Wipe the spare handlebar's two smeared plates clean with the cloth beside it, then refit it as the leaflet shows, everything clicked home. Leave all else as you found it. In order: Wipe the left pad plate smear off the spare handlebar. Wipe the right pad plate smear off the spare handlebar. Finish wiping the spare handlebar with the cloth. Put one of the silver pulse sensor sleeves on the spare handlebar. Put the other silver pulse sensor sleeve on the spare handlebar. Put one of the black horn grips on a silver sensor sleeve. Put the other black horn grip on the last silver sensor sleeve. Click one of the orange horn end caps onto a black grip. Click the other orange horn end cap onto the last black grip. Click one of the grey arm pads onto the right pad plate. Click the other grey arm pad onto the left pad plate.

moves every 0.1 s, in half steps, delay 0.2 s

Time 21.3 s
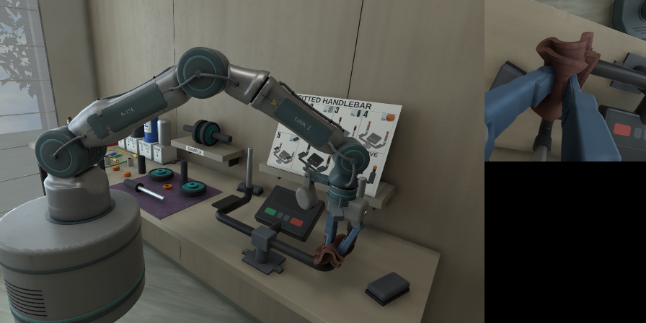C519 R564611412500600501422499563014e479507421

R532506546
hold
R492506496
R472506469
R456506449
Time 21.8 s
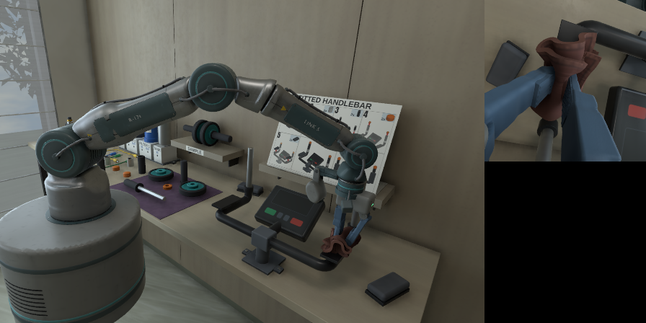C519 R570611420500600500422500563014e483513425

R453506445
R458506452
R471506467
hold
hold
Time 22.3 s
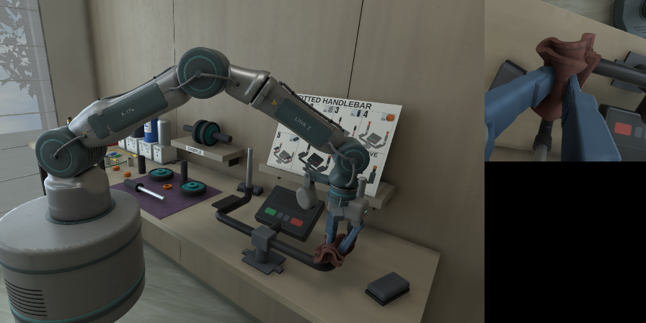C519 R562611409500600501422500563014e478505420

hold
R492468499
R478440502
R449424513
R417432524
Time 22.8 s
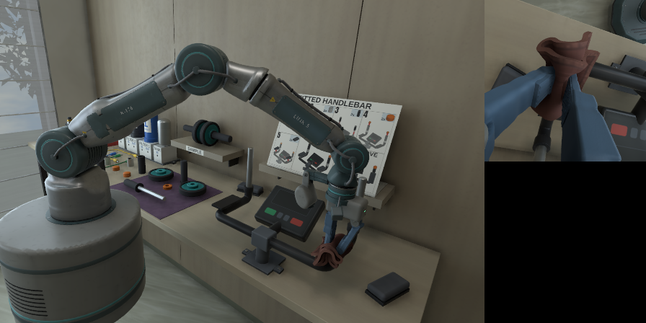C519 R559604410500600500422500563014e475501420

R397440532
R391450534
R395454539
R401452547
R409448559
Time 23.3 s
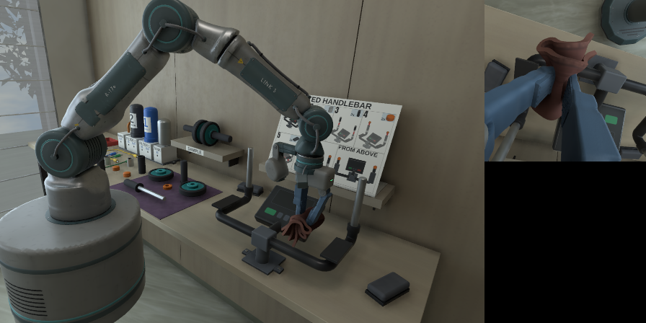C519 R534591419501600500422500563014e456479425

R417448563
R433456554
R450468540
R474482521
hold
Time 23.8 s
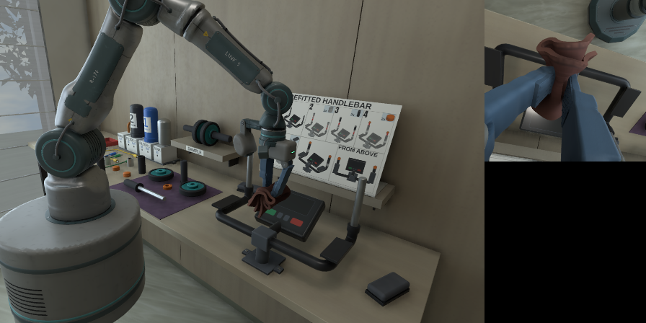C519 R518582431500600500422500563014e439467431

R497498500
hold
hold
hold
R477502519
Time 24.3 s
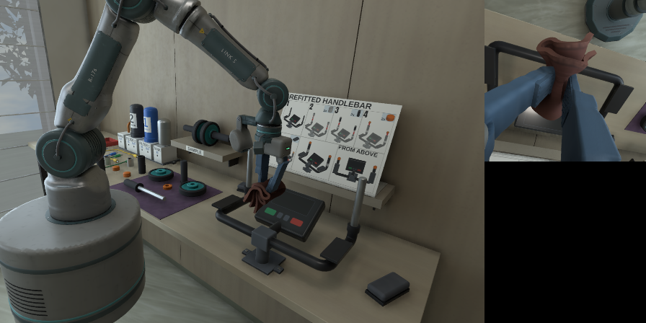C519 R517581432500600501422499563014e438467431

R456510544
R436518570
R432522584
R432526591
R437528593
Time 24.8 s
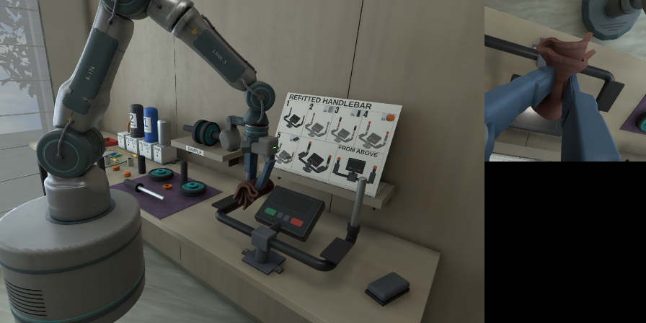C519 R505586447500600500422500563014e432464436

R441528595
R442528596
R445528597
R446530598500500500500
R448530601
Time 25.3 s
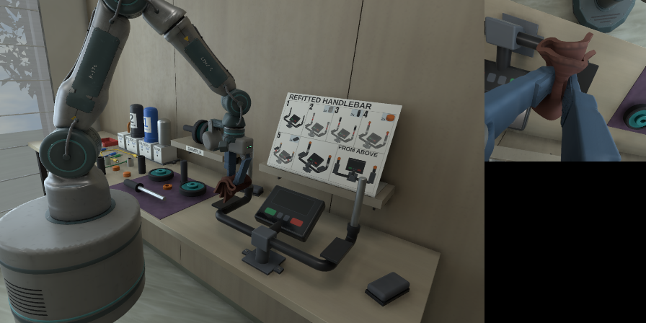C519 R492593469500600500422500563014e428464445

R450532603
R453532600
R458536601
R462538603
R469542605
